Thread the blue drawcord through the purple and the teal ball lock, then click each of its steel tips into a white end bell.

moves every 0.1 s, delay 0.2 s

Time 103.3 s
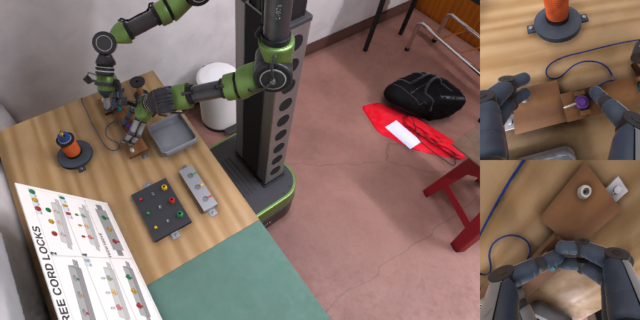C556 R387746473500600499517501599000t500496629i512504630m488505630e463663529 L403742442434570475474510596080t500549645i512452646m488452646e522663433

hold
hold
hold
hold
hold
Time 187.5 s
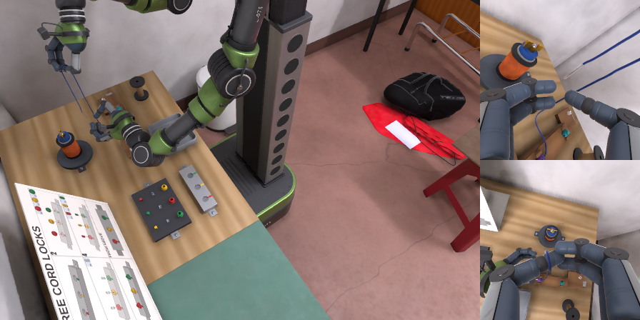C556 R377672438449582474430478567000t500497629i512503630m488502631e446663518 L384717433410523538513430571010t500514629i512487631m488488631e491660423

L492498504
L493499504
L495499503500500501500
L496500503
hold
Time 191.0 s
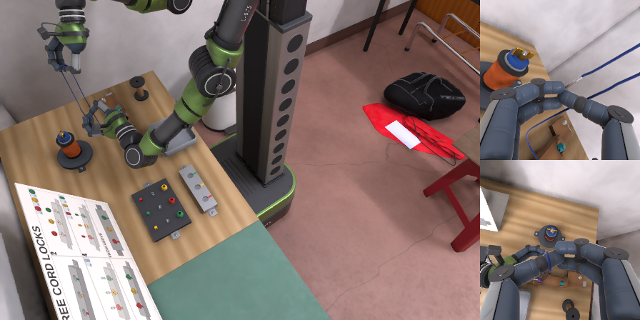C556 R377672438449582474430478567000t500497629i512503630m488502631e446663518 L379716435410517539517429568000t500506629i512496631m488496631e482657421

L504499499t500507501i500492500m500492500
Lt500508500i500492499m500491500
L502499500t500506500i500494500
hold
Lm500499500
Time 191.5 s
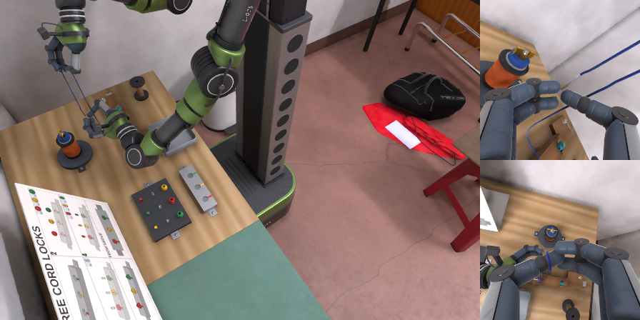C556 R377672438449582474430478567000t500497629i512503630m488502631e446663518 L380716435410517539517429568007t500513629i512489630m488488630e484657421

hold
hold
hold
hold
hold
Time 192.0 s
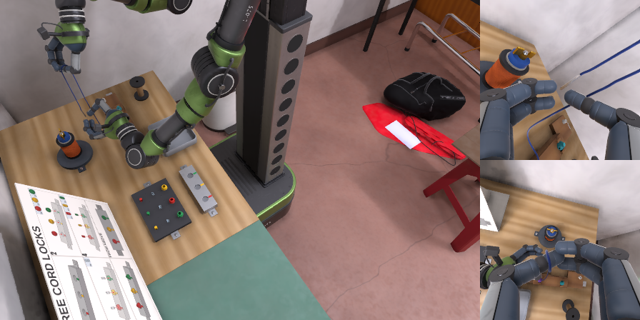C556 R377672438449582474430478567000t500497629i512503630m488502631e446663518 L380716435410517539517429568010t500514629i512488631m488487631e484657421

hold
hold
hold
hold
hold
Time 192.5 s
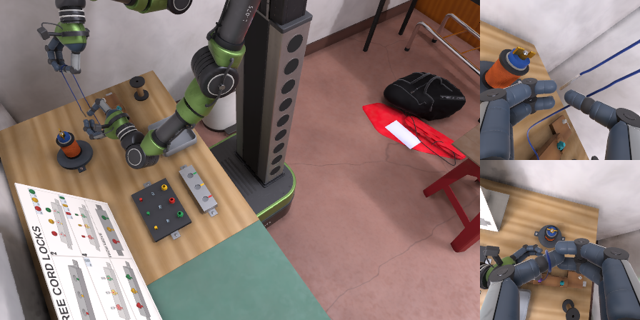C556 R377672438449582474430478567000t500497629i512503630m488502631e446663518 L380716435410517539517429568010t500514629i512488631m488487631e484657421

hold
hold
hold
hold
hold
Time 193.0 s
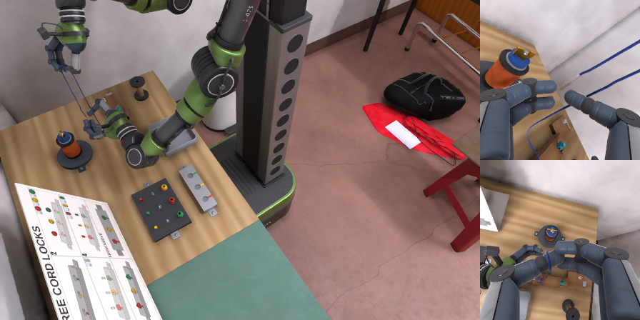C556 R377672438449582474430478567000t500497629i512503630m488502631e446663518 L380716435410517539517429568010t500514629i512488631m488487631e484657421

hold
hold
hold
hold
hold
hold
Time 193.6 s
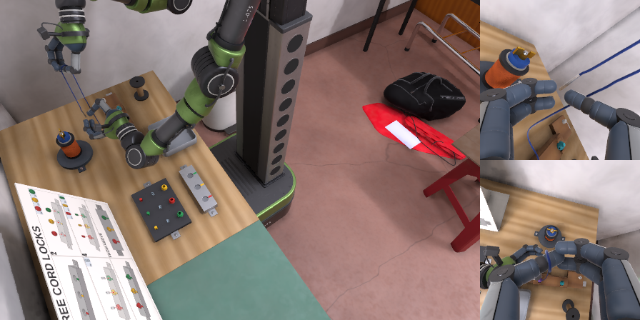C556 R377672438449582474430478567000t500497629i512503630m488502631e446663518 L380716435410517539517429568010t500514629i512488631m488487631e484657421

hold
hold
hold
hold
hold
hold
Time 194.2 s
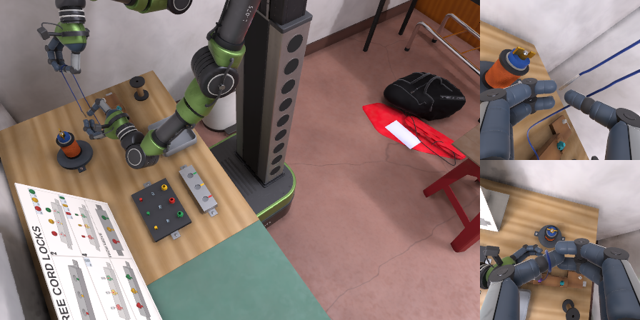C556 R377672438449582474430478567000t500497629i512503630m488502631e446663518 L380716435410517539517429568010t500514629i512488631m488487631e484657421

hold
hold
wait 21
L500499501501498497500
L498499502502497494500
L497499504504494490500
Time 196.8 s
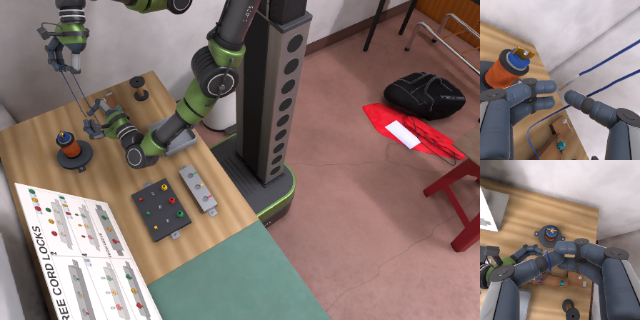C556 R377672438449582474430478567000t500497629i512503630m488502631e446663518 L380716435410518539515428568010t500514629i512488631m488487631e485657422

L496499505506492487500
L497499505506492487500
L498499503504494490500
L499499502502496494500
hold
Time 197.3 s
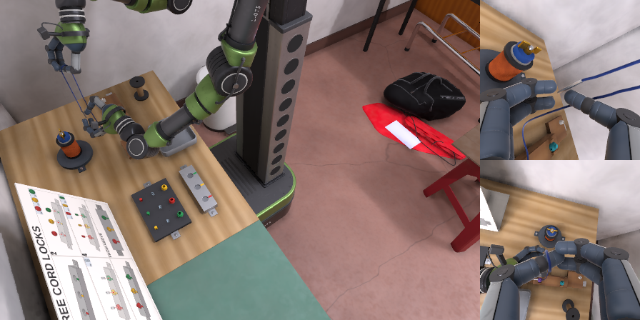C556 R377672438449582474430478567000t500497629i512503630m488502631e446663518 L378717436410529532498423564010t500514629i512488631m488487631e494661427

hold
hold
hold
hold
hold
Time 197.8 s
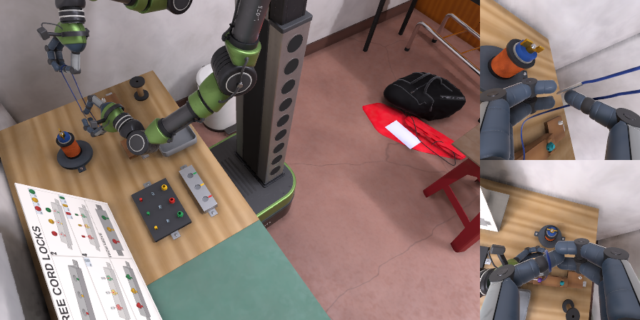C556 R377672438449582474430478567000t500497629i512503630m488502631e446663518 L378717436410531531495423563010t500514629i512488631m488487631e496661427

hold
hold
hold
hold
hold
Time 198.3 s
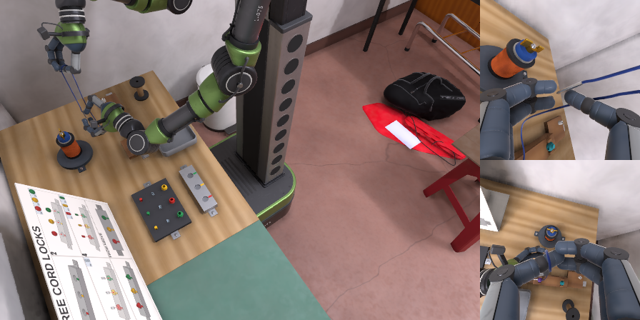C556 R377672438449582474430478567000t500497629i512503630m488502631e446663518 L378717436410531531495423563010t500514629i512488631m488487631e496661427

hold
hold
Lt500495500i500505500m500505500
L500500501
Lt500495500i500505500m500505500
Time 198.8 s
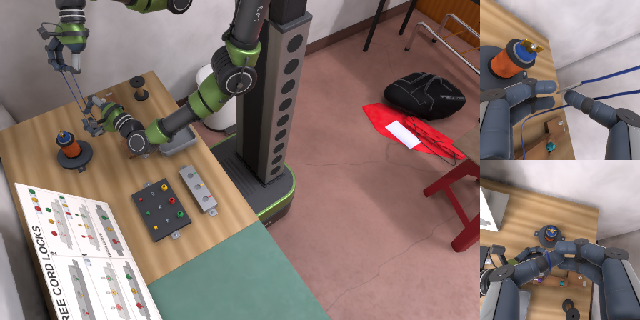C556 R377672438449582474430478567000t500497629i512503630m488502631e446663518 L378717436410531531495423563008t500513629i512488631m488488631e496661427

Lt500495500i500505500m500505500
Lt500499500i500501500m500501500
Lt500497498i500503498m500503498
Lt500494496i500505497m500505497
Lt500492495i500506497m500506497
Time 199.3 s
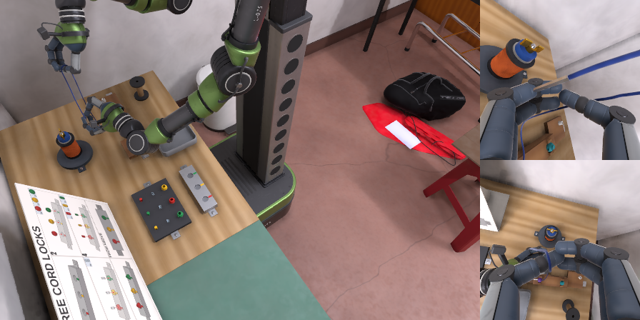C556 R377672438449582474430478567000t500497629i512503630m488502631e446663518 L378717436410531531495423563000t500507629i512494630m488494630e495661427

hold
Lt500498500i500502500m500501500
Lt500501501i500500501m500499501
Lm500500501
hold
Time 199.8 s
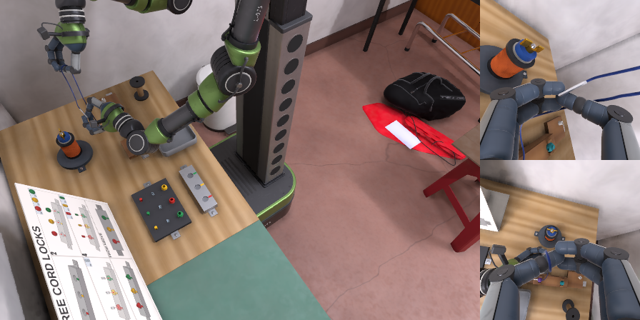C556 R377672438449582474430478567000t500497629i512503630m488502631e446663518 L378717436410531531495423563000t500504628i512497629m488496630e495661427

Lt500499500i500501500m500502500
Lt500496498i500503498m500504498
Lt500493496i500505497m500505497
Lt500495497i500504498m500504498
Lt500497498i500502498m500503498
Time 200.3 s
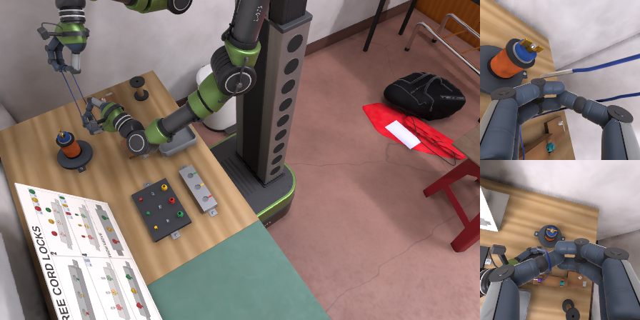C556 R377672438449582474430478567000t500497629i512503630m488502631e446663518 L378717436410531531495423563000t500504628i512497630m488496630e495661427

R501499501501501499500 Lt500503500i500497500m500498500
R501499501502501498500 Lt500509502i500491501m500492501
R501499501503503497500 Lt500511502i500489501m500490501
R502499501504504495500 Li500492501m500492501
R502499501505504494500
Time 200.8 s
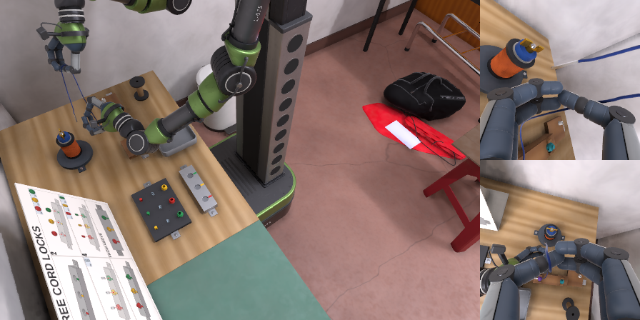C556 R377672438450583476430478568000t500497629i512503630m488502631e445663517 L378717436410531531495423563003t500510629i512491630m488491630e495661427

R502499501505504494500 L502499500500500502500
R502499500505504494500 L503499500498501504500
R502499501505505493500 L503499499497501507500
R502499501505505493500 L504498499495502509500
R502499501505504494500 L504498498495501510500
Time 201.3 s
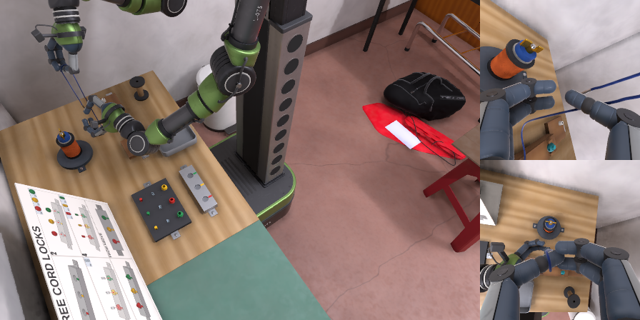C556 R377672438456589485433479571000t500497629i512503630m488502631e441662512 L378717436409529531498424565011t500515630i512487631m488487631e495661427

R502500501504503496500 L503498498496501508500
L503499499497501505500
R502500501501501499500
hold
hold
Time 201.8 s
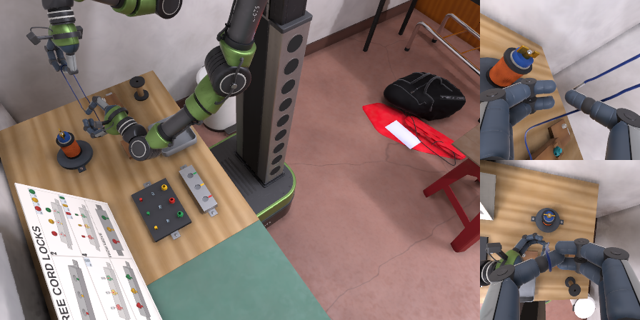C556 R378672439461592491434479573000t500497629i512503630m488502631e439662510 L379716435407521531506427569011t500515630i512487631m488487631e492660426

hold
hold
hold
hold
hold
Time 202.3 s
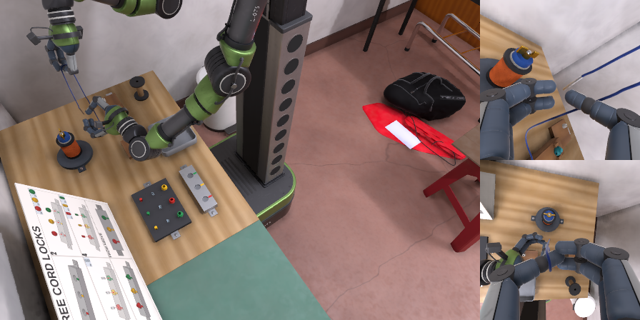C556 R378672439461592492435479573000t500497629i512503630m488502631e439662509 L379716435407521531507428569011t500515630i512487631m488487631e492660426

hold
hold
hold
hold
hold
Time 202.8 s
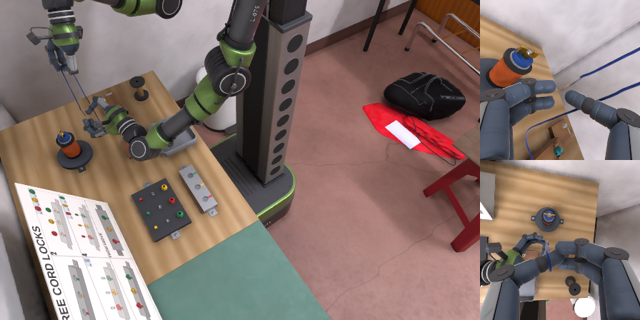C556 R378672439461592492435479573000t500497629i512503630m488502631e439662509 L379716435407521531507428569011t500515630i512487631m488487631e492660426

hold
hold
hold
hold
hold
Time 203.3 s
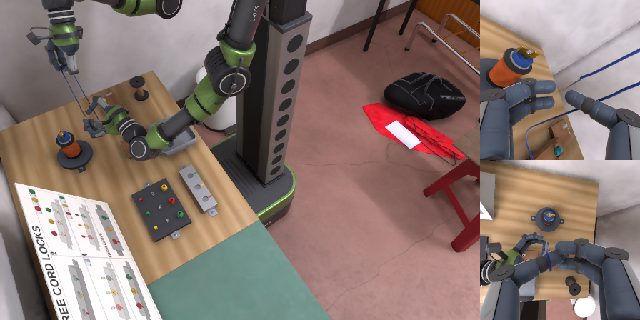C556 R378672439461592492435479573000t500497629i512503630m488502631e439662509 L379716435407521531507428569011t500515630i512487631m488487631e492660426

hold
hold
hold
hold
hold
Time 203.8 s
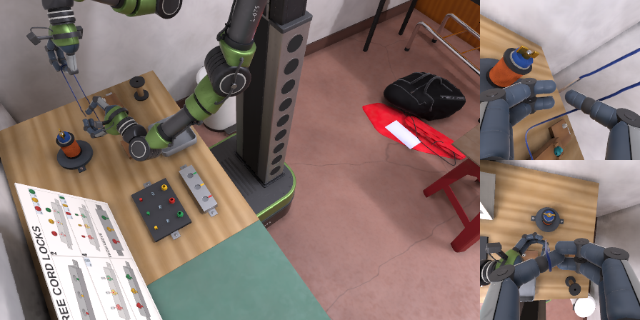C556 R378672439461592492435479573000t500497629i512503630m488502631e439662509 L379716435407521531507428569011t500515630i512487631m488487631e492660426

hold
hold
hold
hold
hold
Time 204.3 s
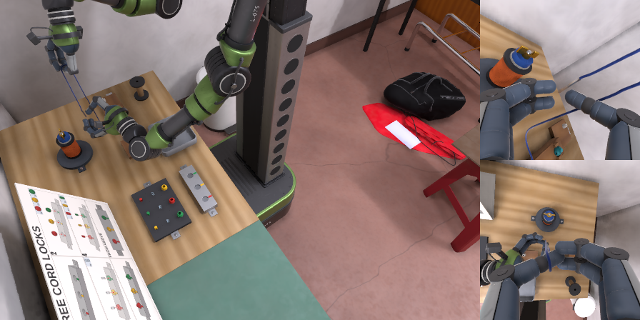C556 R378672439461592492435479573000t500497629i512503630m488502631e439662509 L379716435407521531507428569011t500515630i512487631m488487631e492660426

hold
hold
hold
hold
hold
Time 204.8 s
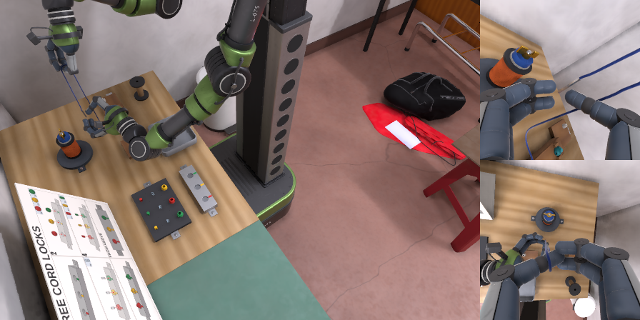C556 R378672439461592492435479573000t500497629i512503630m488502631e439662509 L379716435407521531507428569011t500515630i512487631m488487631e492660426

L500499502
L499500503
L499500503
hold
hold
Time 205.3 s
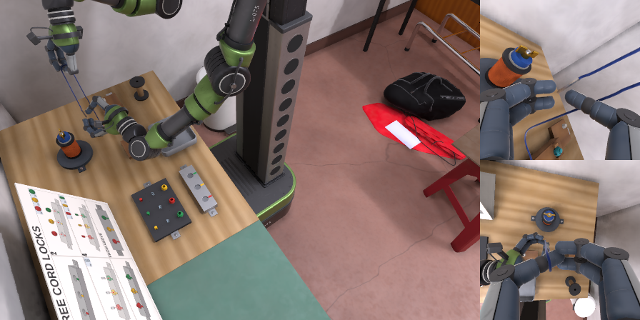C556 R378672439461592492435479573000t500497629i512503630m488502631e439662509 L379716436407521531507428569011t500515630i512487631m488487631e491660426

hold
hold
hold
hold
hold
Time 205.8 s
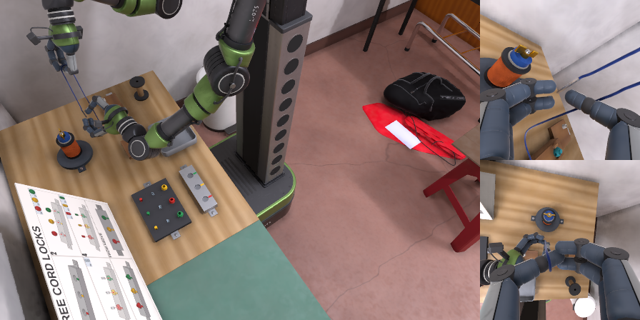C556 R378672439461592492435479573000t500497629i512503630m488502631e439662509 L379716436407521531507428569011t500515630i512487631m488487631e491660426

hold
hold
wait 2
Lt500495500i500505500m500505500
hold
Lt500495500i500505500m500505500
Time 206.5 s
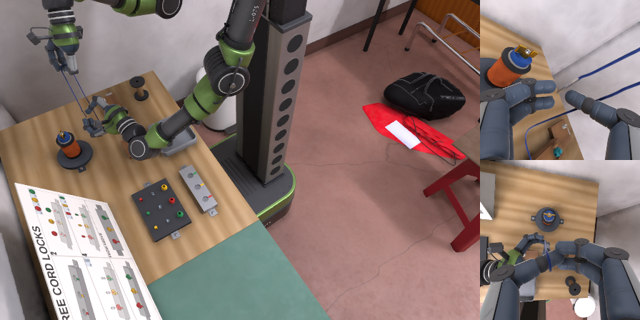C556 R378672439461592492435479573000t500497629i512503630m488502631e439662509 L379716436407521531507428569010t500514630i512487631m488487631e491660426

Lt500495500i500505500m500505500
Lt500497500i500502500m500503500
Lt500498499i500502499m500502499
Lt500496497i500503498m500503498
Lt500497498
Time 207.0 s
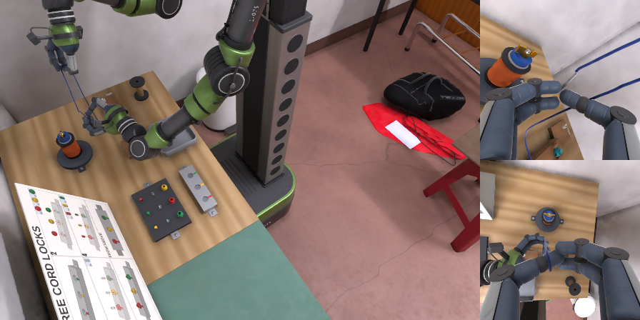C556 R378672439461592492435479573000t500497629i512503630m488502631e439662509 L379716436407521531507428569000t500507630i512493631m488494631e491660426

hold
hold
Lt500500501i500501500m500501500
hold
hold
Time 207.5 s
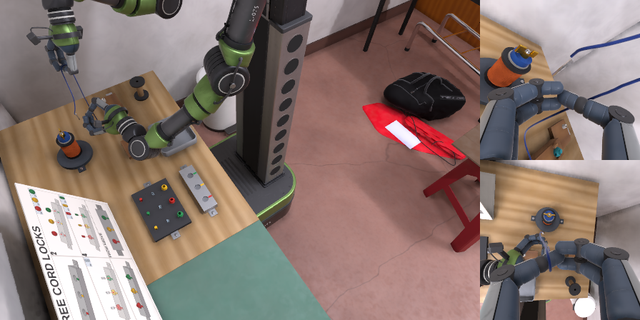C556 R378672439461592492435479573000t500497629i512503630m488502631e439662509 L379716436407521531507428569000t500505628i512495629m488495630e491660426

Lt500499499
Lt500499499i500501500
hold
hold
Lt500501500i500499500m500499500
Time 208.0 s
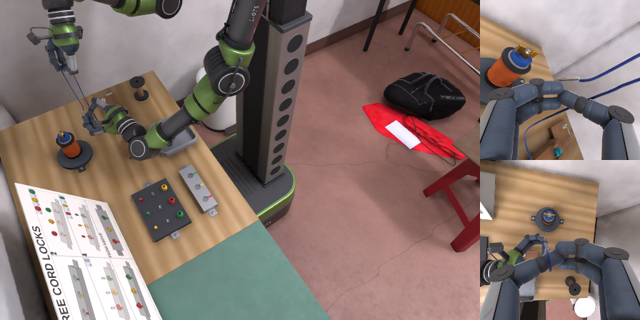C556 R378672439461592492435479573000t500497629i512503630m488502631e439662509 L379716436407521531507428569000t500506628i512495630m488495630e491660426

Lt500504500i500496500m500496500
Lt500508501i500492501m500492501
Lt500508501i500492501m500492501
hold
Li500497500
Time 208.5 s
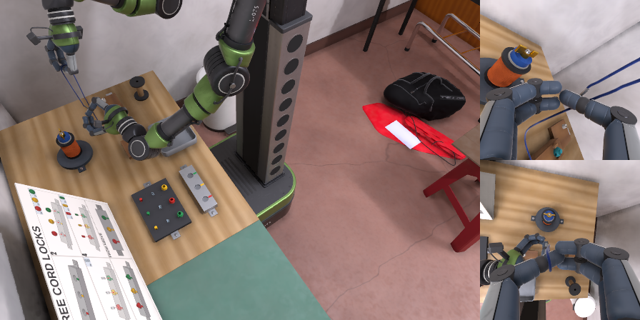C556 R378672439461592492435479573000t500497629i512503630m488502631e439662509 L379716436407521531507428569003t500511629i512491631m488490630e491660426

hold
hold
hold
hold
hold
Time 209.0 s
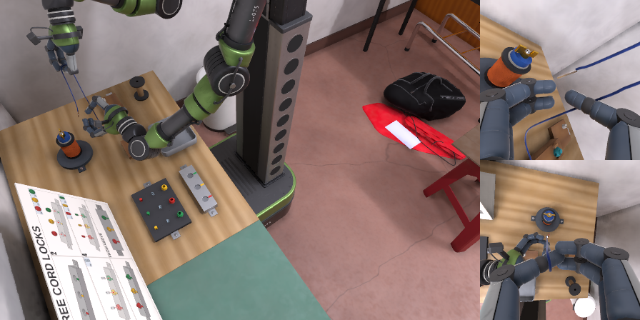C556 R378672439461592492435479573000t500497629i512503630m488502631e439662509 L379716436407521531507428569011t500515630i512486631m488486631e491660426

hold
hold
hold
hold
hold
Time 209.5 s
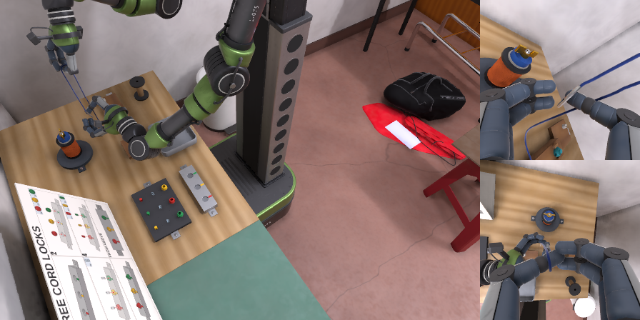C556 R378672439461592492435479573000t500497629i512503630m488502631e439662509 L379716436407521531507428569011t500515630i512486631m488486631e491660426

hold
hold
hold
hold
hold
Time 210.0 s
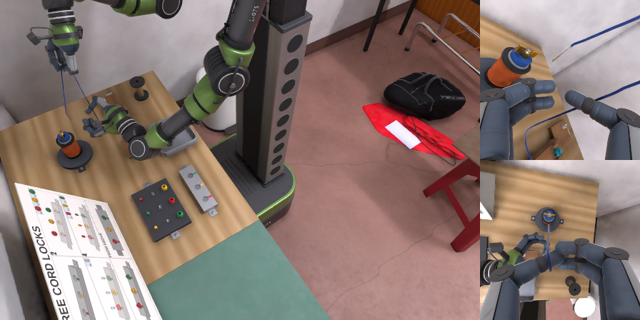C556 R378672439461592492435479573000t500497629i512503630m488502631e439662509 L379716436407521531507428569011t500515630i512486631m488486631e491660426

hold
hold
hold
hold
hold
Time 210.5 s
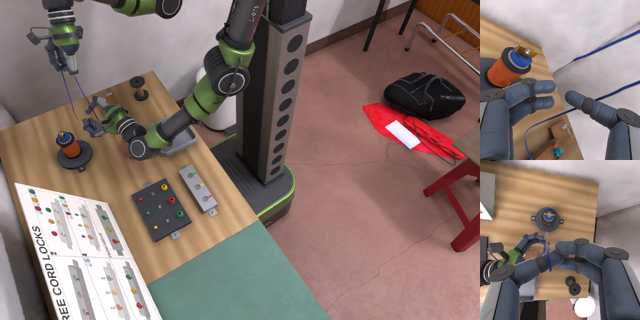C556 R378672439461592492435479573000t500497629i512503630m488502631e439662509 L379716436407521531507428569011t500515630i512486631m488486631e491660426

hold
hold
hold
hold
hold
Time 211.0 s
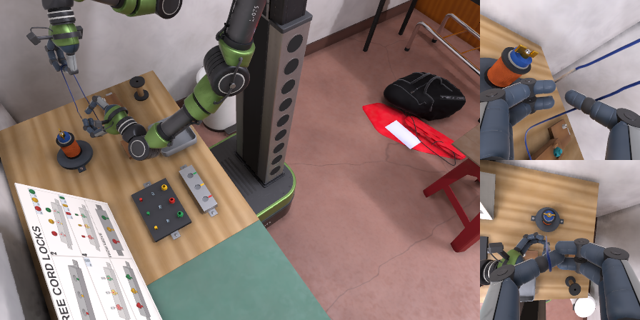C556 R378672439461592492435479573000t500497629i512503630m488502631e439662509 L379716436407521531507428569011t500515630i512486631m488486631e491660426

hold
hold
hold
hold
hold
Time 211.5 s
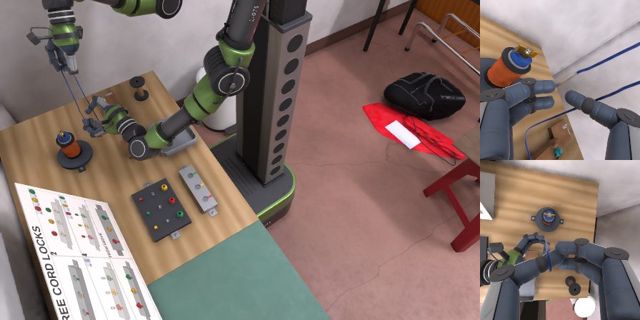C556 R378672439461592492435479573000t500497629i512503630m488502631e439662509 L379716436407521531507428569011t500515630i512486631m488486631e491660426

hold
hold
hold
hold
hold
